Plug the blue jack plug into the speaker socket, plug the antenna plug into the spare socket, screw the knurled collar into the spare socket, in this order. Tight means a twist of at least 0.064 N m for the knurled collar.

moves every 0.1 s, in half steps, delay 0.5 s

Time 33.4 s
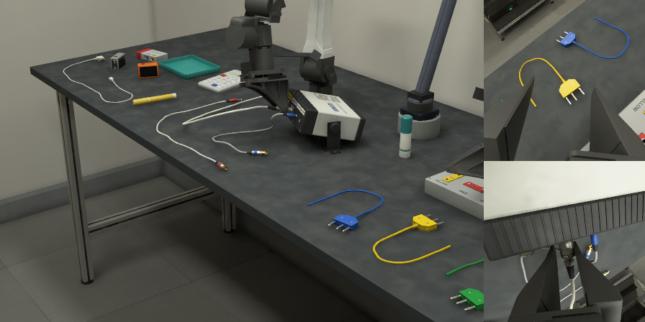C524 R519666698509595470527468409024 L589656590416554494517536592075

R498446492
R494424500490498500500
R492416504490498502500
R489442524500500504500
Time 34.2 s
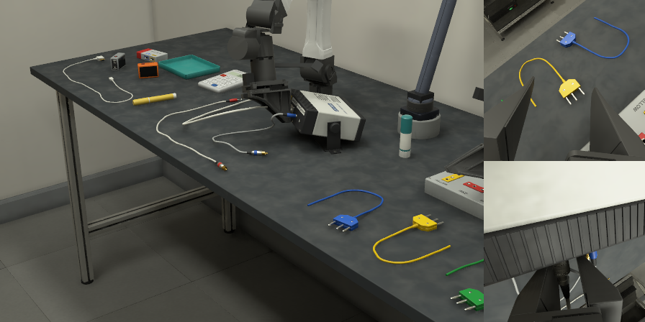C524 R521669695511594468526466410025 L589656590416554494517536592075

R508576492506500500500
R509550472498500498500
R506512456488500500500
R501474466486500501500
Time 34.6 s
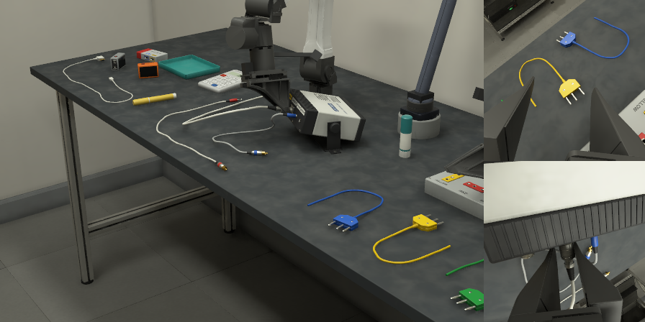C524 R520666698510595470527469409024 L589656590416554494517536592075

R498450490490500498500
R496428500
R496420502
R492442508494500502500
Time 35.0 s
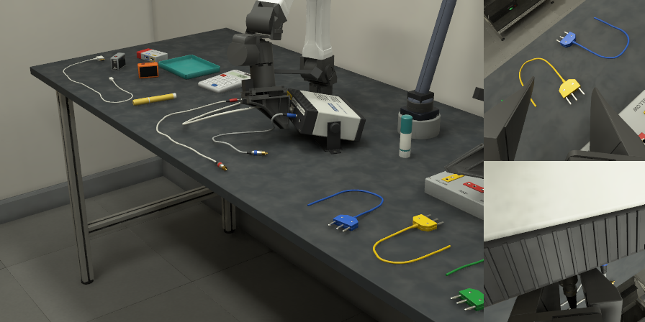C524 R520675694510594468527466410024 L589656590416554494517536592075

R488472512498500504500
R490490506498500504500
hold
R496492498
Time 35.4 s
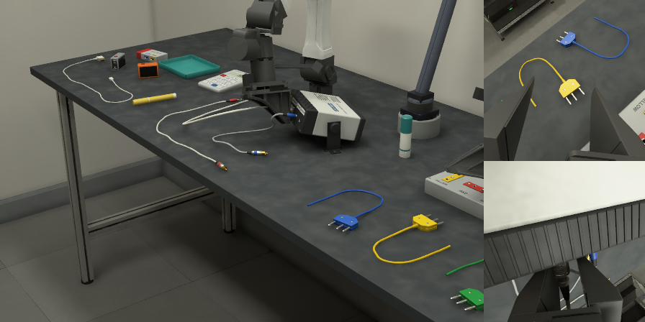C524 R521670695511594468526466410025 L589656590416554494517536592075

R496496498498500502500
hold
R494494500
R494494502500500502500
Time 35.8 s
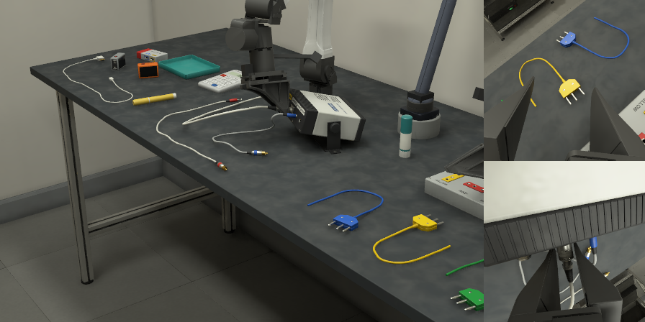C524 R520666698510594469526467409024 L589656590416554494517536592075

R495502516506500502500
R497512528512500502500
R501528520
R504546512
R506568504
R506576498508500498500
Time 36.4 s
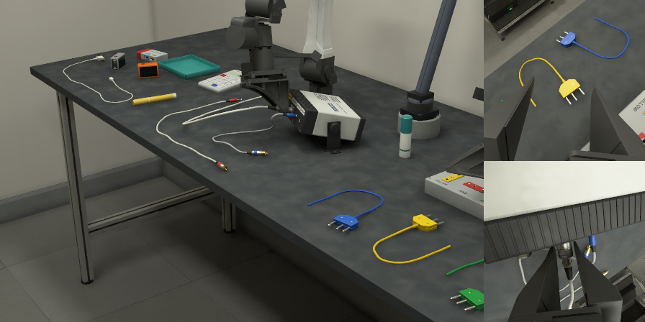C524 R520666698510594469527467409024 L589656590416554494517536592075

R507550476500500498500
R506512460490500498500
R505474470488500500500
R502450492492498498500
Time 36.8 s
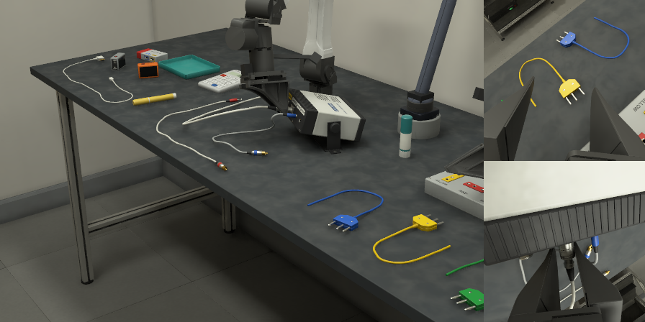C524 R519668698509595469527468409024 L589656590416554494517536592075

R496428500492498500500
R494418506492498500500
R491444526502500502500
R488482543512502506500
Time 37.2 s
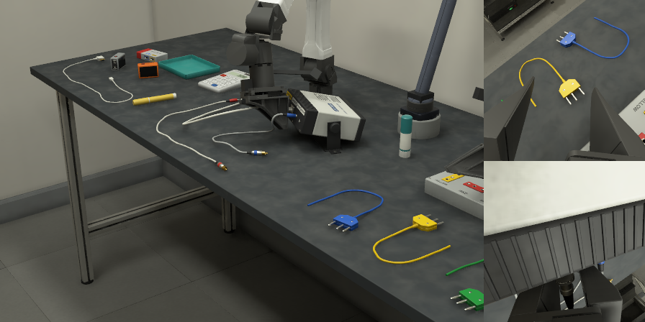C524 R520675693509594466527465410024 L589656590416554494517536592075

R491524530512502506500
R494552508
R500572500
R504578494506500500500
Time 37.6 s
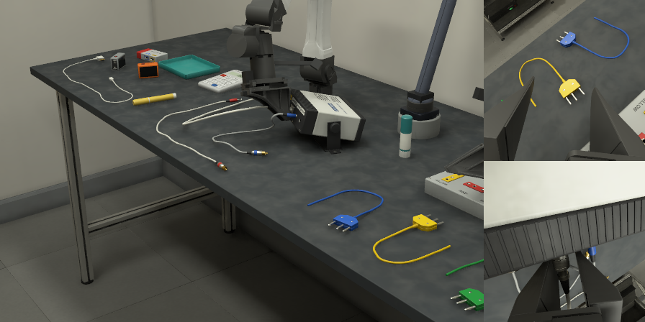C524 R520668696511594468526466410024 L589656590416554494517536592075

R507550476498500498500
R506512460488498498500
R503474472488498500500
R500450494
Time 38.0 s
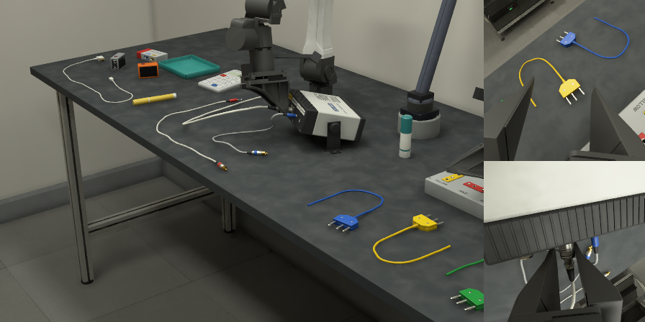C524 R519668698509595469527468409024 L589656590416554494517536592075

R496428506494500500500
R494418512492500500500
R491446532502500504500
R490484546512500506500
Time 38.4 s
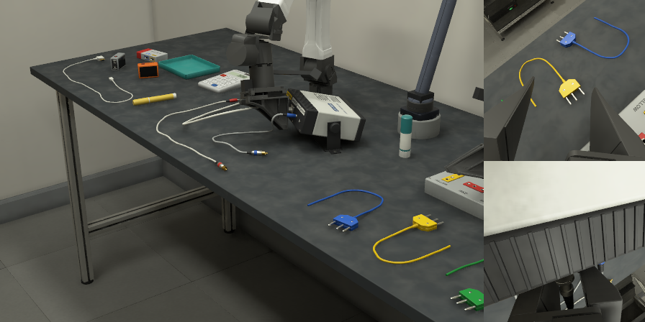C524 R519675692509593465527464410024 L589656590416554494517536592075

R493526532514500503500
R496554510
R502576502
R508582494510500500500
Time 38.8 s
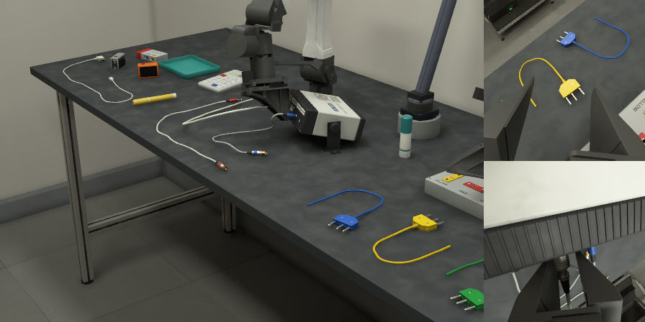C524 R520668696511594467526466410024 L589656590416554494517536592075

R509552474500500498500
R508512456490500500500
R503472466486500501500
R500448490
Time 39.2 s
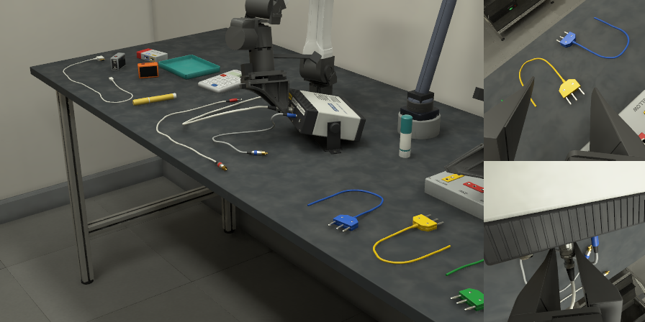C524 R519668698509594469527467409024 L589656590416554494517536592075

R496426498
R494418500
R492438506492500502500
R492464510492500504500
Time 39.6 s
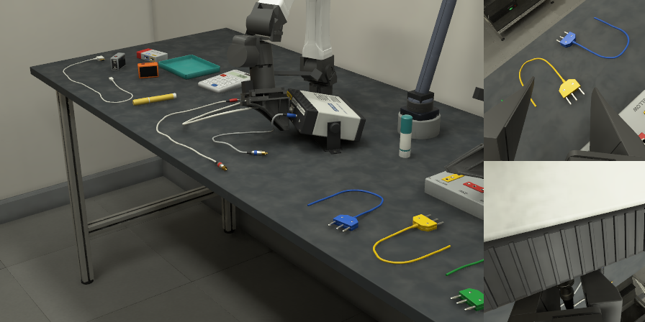C524 R520675692510594466527465410024 L589656590416554494517536592075

R492480504474494499500
R494488496454490492500
R500496500437486486500
R504498502435484486500
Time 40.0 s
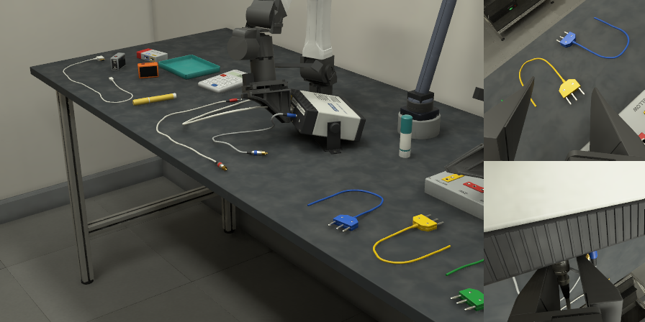C524 R520670695511594469526467409025 L589656590416554494517536592075

R504498502454488492500
R502496500474494497500
hold
hold
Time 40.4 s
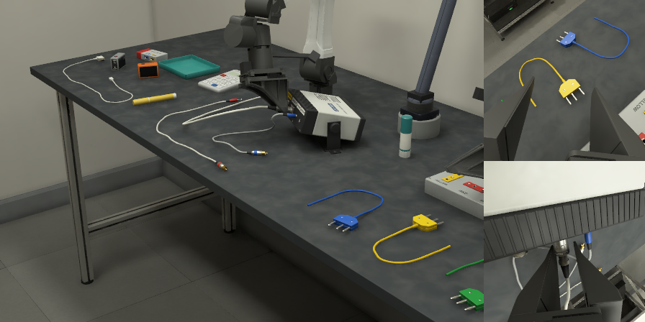C524 R519665696512590458528456415024 L589656590416554494517536592075

R504502500498498500476
R506502498
hold
R504502500502500500500
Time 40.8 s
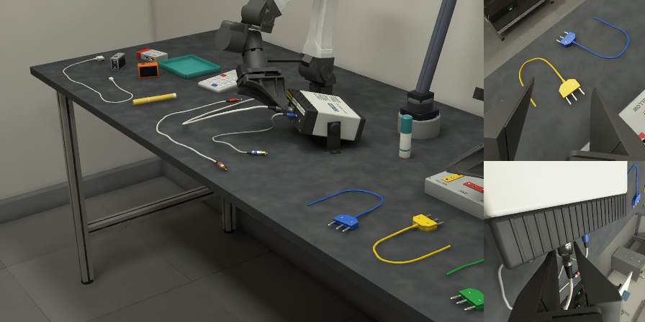C524 R519665696521573435530432433024 L589656590416554494517536592075

R504502500516502503500
R502504502534506509500
R502504502550508512500
R502504502556510512500
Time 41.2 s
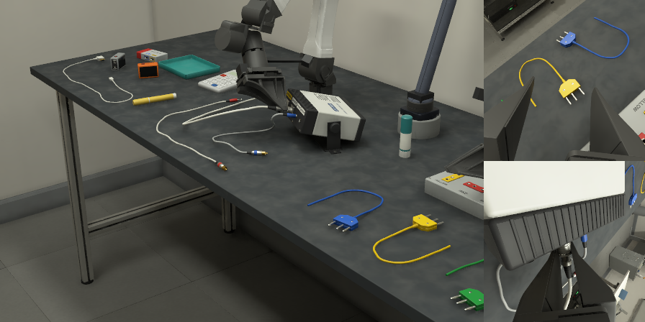C524 R520665696521573435530432433017 L589656590416554494517536592075

R502506502558510512500
R502506502558510512500
R500506502558510512500
R502508502558512512500
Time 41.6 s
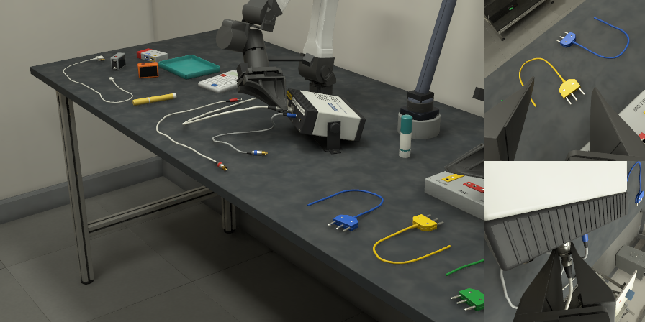C524 R520665697519578440529437427017 L589656590416554494517536592075

R502508502558512512500
R504508502554510510500
R504508502540508506500
hold
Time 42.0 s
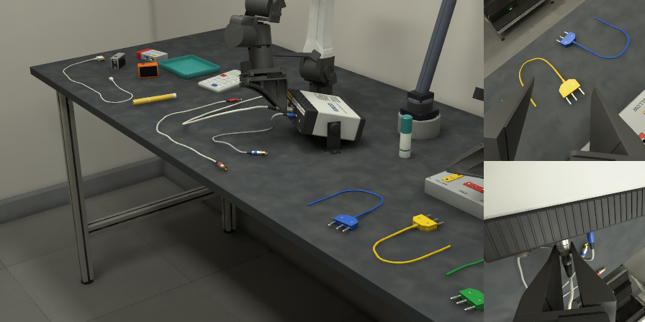C524 R519665697509594468526467409017 L589656590416554494517536592075

hold
R508506498510500500515
R506504496516502501500
R506486490
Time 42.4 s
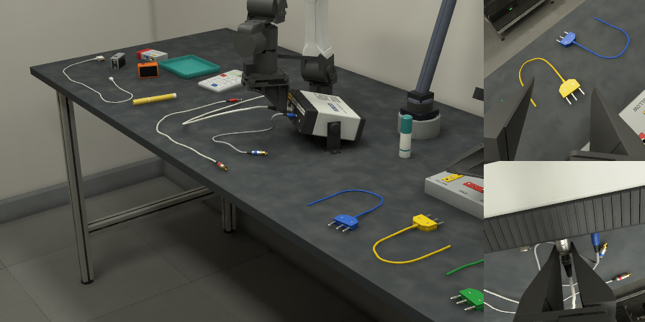C524 R519665698500600501519501402017 L589656590416554494517536592075

R495462480502502502500
R470442451476508509500
R445440424455514516500
R426466409448524508500
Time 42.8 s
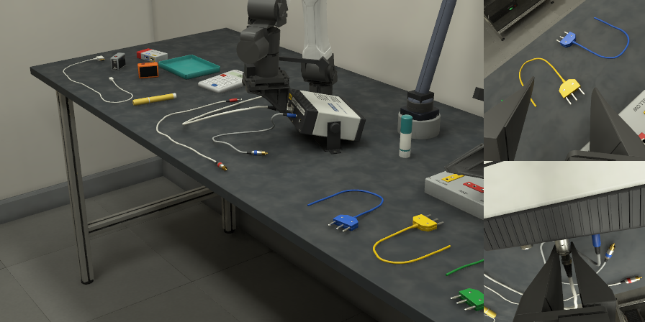C524 R519665699498599510517511402019 L589656590416554494517536592075

R418502409458530496500
R427552425485530483500
R444592446511522476500
R467604469521514477500
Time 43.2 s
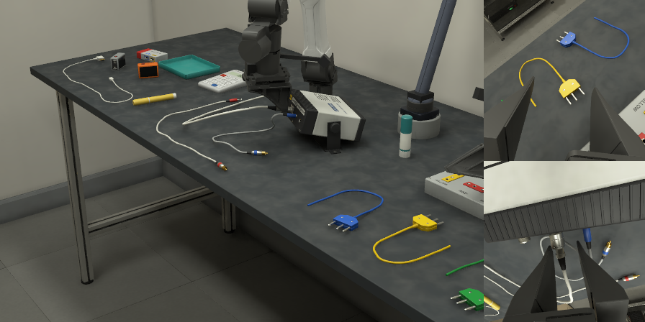C524 R518661695497599512515512402032 L589656590416554494517536592075

R485588487517506485500
R496554496
R494522496502502498500
hold
